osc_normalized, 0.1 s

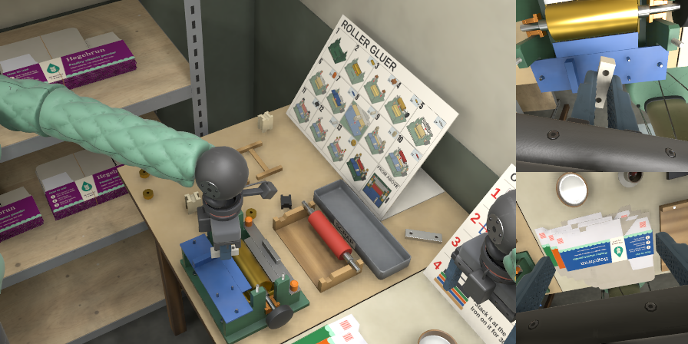R 752 2 303, 0 0 -100, 0 -100 0, 110. L 524 382 159, 0 1 -100, -35 -94 0, 13. Base. Camera 226 -247 1103, 35 59 -73, 87 -49 1

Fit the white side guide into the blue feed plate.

[0.000, 0.000, 0.000, 0.000, 0.000, 0.000, -1.00, -0.040, -0.071, -0.080, 0.010, 0.000, 0.175, 1.00, 0.000, 0.000, 0.000]
